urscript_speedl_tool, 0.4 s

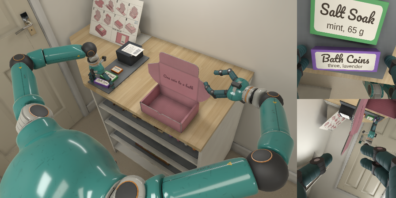R 189 661 684, -64 20 74, -63 42 -65, 44, tips 0 -32 145, 12 30 146, -12 30 146. L -340 890 958, 3 100 7, 86 1 -51, 124, tips 0 71 145, 12 -70 147, -12 -70 146. Base. Camera 913, -7 74 67, 100 10 0

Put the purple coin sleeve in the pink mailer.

speedl(in_tool([0.000, 0.000, 0.000, 0.00, 0.00, 0.00]), a=5) # right
rq_move(166) # right
set_thumb([0.000, 0.000, 0.000]) # right
set_index([0.000, 0.000, 0.000]) # right
set_middle([0.000, 0.000, 0.000]) # right
speedl(in_tool([0.000, 0.000, 0.000, 0.00, 0.00, 0.00]), a=5) # left
rq_move(56) # left
set_thumb([0.000, -0.034, 0.000]) # left
set_index([0.000, 0.033, 0.001]) # left
set_middle([0.000, 0.035, 0.001]) # left
set_base([0.000, 0.000, 0.000])
